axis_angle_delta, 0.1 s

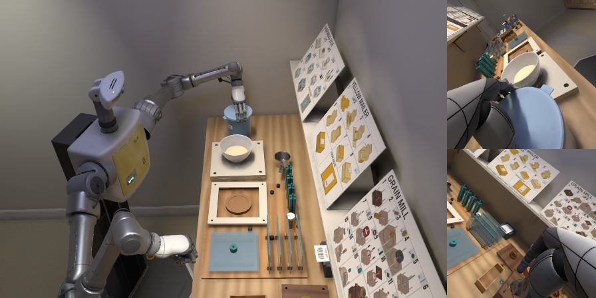R 525 -379 353, 13 10 -99, 81 57 16, 6, tips 16 35 134, 17 67 135, 7 47 80, -11 44 71. L 319 705 146, 0 1 -100, -47 88 1, 104, tips 6 38 116, 25 -133 121, 6 -134 121, -11 -131 120. Base. Camera 967 -1066 1432, -30 72 -63, 94 34 -6

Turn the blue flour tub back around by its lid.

right position: 0.0 0.0 0.0; gripper: 0.6; thumb: 0.0 0.0 0.0; index: 0.0 -0.1 0.0; middle: 0.0 0.0 0.0; ring: 0.0 0.0 0.0
left position: 0.0 0.0 -0.2; rotation: -0.95 -0.27 0.13 0.6; thumb: -0.2 -1.5 1.0; index: -0.1 0.9 0.5; middle: 0.0 0.5 0.2; ring: 0.0 0.3 0.1
base: 0.0 0.0 0.0
